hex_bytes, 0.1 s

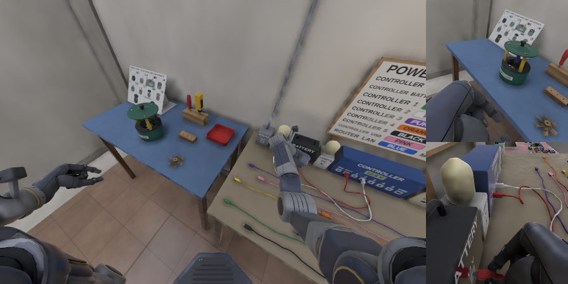R 479 630 483, 40 81 43, 74 0 -67, 3, tips 13 30 125, 18 51 125, 6 45 63, -10 43 56, -22 42 51. L -382 412 248, 56 69 45, 62 0 -78, 9, tips 15 -30 124, 15 -64 126, 7 -44 74, -10 -40 66, -21 -39 59. Base. Head 0 46. Camera 673, 0 72 70, 100 0 0

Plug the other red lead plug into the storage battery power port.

81C7F681C7E380F842FFF80080080080D7FD7F4800800800800800800800800800800800800800800800E72800800800800800800800800800800800800800800800800800800800800
